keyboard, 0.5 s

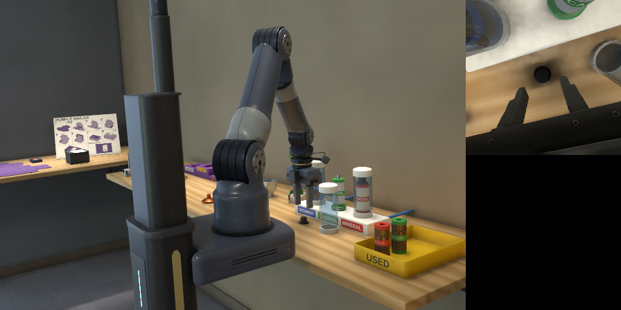R 210 434 1581, 1 100 0, 54 0 -84, 50. Base. Camera 503, -1 16 99, 100 5 0

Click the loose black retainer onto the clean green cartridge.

> a1 f6 x17
